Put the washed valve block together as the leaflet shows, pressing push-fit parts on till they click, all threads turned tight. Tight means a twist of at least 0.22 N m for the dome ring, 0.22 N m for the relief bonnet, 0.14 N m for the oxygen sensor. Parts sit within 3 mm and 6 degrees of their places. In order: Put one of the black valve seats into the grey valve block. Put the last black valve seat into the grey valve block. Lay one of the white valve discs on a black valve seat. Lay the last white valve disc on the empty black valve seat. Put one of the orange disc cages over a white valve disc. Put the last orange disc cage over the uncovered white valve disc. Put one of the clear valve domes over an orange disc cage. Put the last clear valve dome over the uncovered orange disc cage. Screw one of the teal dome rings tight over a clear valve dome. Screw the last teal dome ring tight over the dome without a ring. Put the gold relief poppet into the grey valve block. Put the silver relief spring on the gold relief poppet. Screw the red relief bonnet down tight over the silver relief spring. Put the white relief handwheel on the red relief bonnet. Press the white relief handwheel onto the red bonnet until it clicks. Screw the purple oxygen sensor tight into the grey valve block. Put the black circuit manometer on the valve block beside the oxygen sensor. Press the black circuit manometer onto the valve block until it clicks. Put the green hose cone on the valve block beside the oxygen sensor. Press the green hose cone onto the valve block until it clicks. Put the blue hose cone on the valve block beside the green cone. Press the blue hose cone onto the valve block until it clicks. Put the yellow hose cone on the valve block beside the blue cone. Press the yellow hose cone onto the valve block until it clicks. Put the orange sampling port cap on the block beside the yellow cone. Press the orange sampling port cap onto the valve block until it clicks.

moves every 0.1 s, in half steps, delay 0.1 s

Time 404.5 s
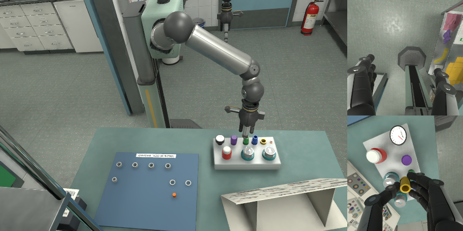C545 R555699408499600500533500594018t500482645i523513646m500517647r477514646e491583433 L559677591499600500487500401126t500576645i523426647m500426647r477426647e548585662

R598516515t500505498m500494498
R565530511m500495499
R532538507t500503499
R510534502t500502499i500501500
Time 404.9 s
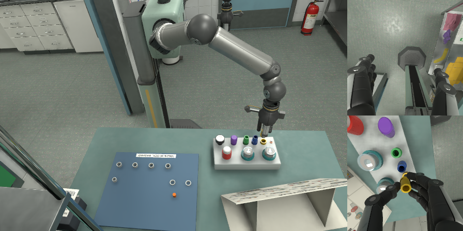C545 R573705411499600500533500594017t500483645i523512646m500518647r477514646e510590437 L559677591499600500487500401126t500576645i523426647m500426647r477426647e548585662

R503522501m500495498r500501500
R498510501500500500500
Rt500502499
Rt500504499i500499500m500494498r500499500
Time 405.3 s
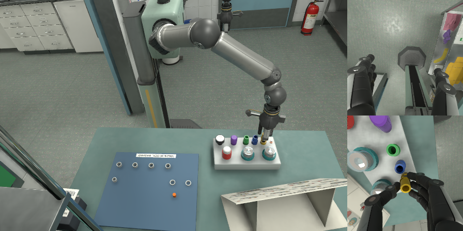C545 R574709410500600500533500594018t500482645i523513646m500518647r477514646e513594437 L559677591499600500487500401126t500576645i523426647m500426647r477426647e548585662

Rt500507498i500498500m500493498r500498500
Rt500508497i500497499m500492497r500497499
hold
Rt500505498i500499499m500493498r500499499
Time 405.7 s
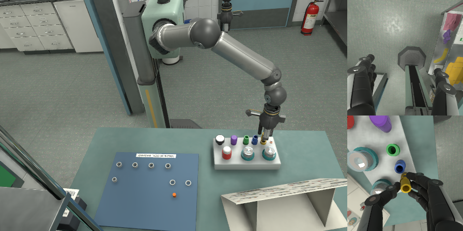C545 R574709411500600500533500594017t500483645i523511646m500518647r477512646e513594437 L559677591499600500487500401126t500576645i523426647m500426647r477426647e548585662

Rt500503499i500501500m500494498r500501500
hold
Rt500504499m500492497
R499498503502500499500t500506498i500499500m500491497r500499500
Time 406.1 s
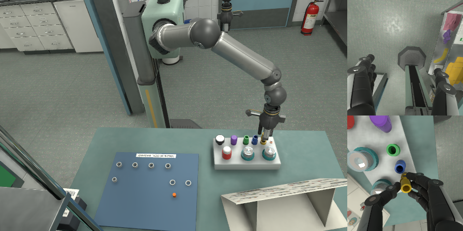C545 R574709410500600500533500594017t500483645i523511645m500518647r477512645e513594437 L559677591499600500487500401126t500576645i523426647m500426647r477426647e548585662

R498500501507500497500
R499504498513500494500
R500506500m500492498
R498506501504500498500t500505498i500501500m500493498r500501500
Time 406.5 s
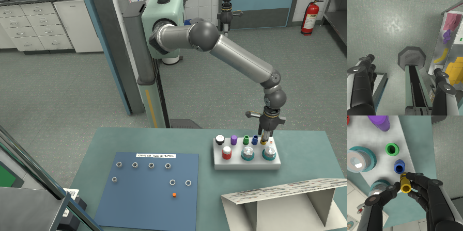C545 R575710410502600506533494594017t500483645i523510645m500518647r477512645e512595435 L559677591499600500487500401126t500576645i523426647m500426647r477426647e548585662

R499506503t500504499
R497508504t500503499m500493498
R497508504m500492498
R496508502t500504499
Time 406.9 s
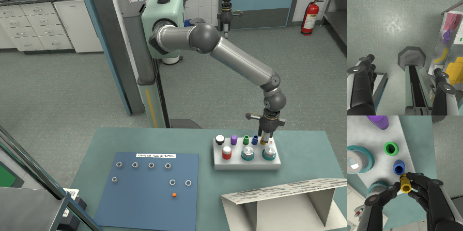C545 R575712410502600507533493594017t500483645i523511645m500518647r477512645e512597435 L559677591499600500487500401126t500576645i523426647m500426647r477426647e548585662

R498506501
R499506503
Rm500493498
Rt500504499m500494498
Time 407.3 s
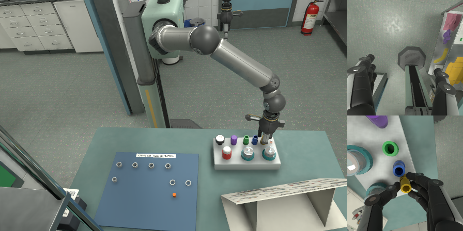C545 R575714410502600507533493594017t500483645i523511645m500518647r477512645e512598435 L559677591499600500487500401126t500576645i523426647m500426647r477426647e548585662

Rt500503499i500501501r500501501
hold
Rt500502499m500496498
Rt500501500i500499500m500499500r500499500
Rt500499500i500499499m500501500r500499499
Ri500500499r500500499
Rt500499500i500501499m500501500r500501499
Rt500499500i500502500m500501500r500502500
Rt500497500i500504500m500503500r500504500
Rt500493500i500509501m500506500r500508501
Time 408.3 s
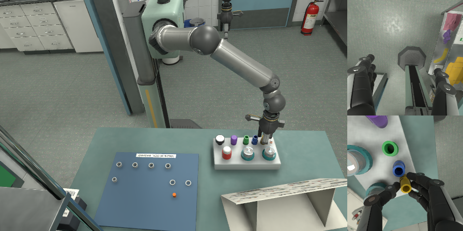C545 R575714410502600507533493594021t500481645i523513645m500520647r477514645e512598435 L559677591499600500487500401126t500576645i523426647m500426647r477426647e548585662

Rt500494500i500509501m500504500r500508501
Ri500507501m500502499r500506501
hold
Ri500502500r500502500
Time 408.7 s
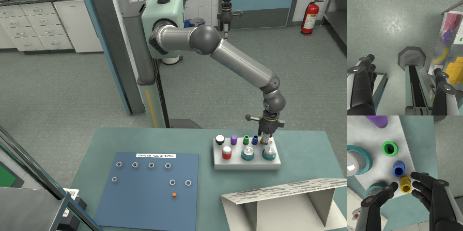C545 R575714410502600507533493594031t500475645i523522646m500524647r477522646e512598435 L559677591499600500487500401126t500576645i523426647m500426647r477426647e548585662

R498496501t500499500i500502500m500501500r500502500
R498482501t500496499i500505500m500504500r500505500
R497466504i500505500m500504500r500505500
R499460512498500501500t500496500
R502464519496500502500t500498500
